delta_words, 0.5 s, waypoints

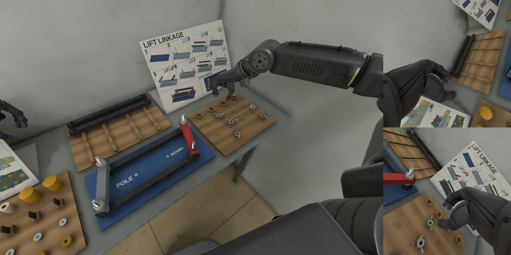R 112 394 484, -1 100 0, -78 0 63, 32, tips 12 17 105, 20 61 105, 5 62 106, -9 34 55, -18 33 49. L -431 316 257, 0 100 0, 2 0 -100, 27, tips 12 -19 105, 20 -59 105, 6 -59 106, -8 -34 55, -17 -32 50. Base. Head -20 50. Camera 540, 0 77 64, 100 0 0

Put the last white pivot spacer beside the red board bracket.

R right 162 down 81 away 76 cw 5 tipright 1 open 1t500500500i500500500r500500500l501500501 L right 0 close 1t500500500m500501500r500500499l500500500 B500500500
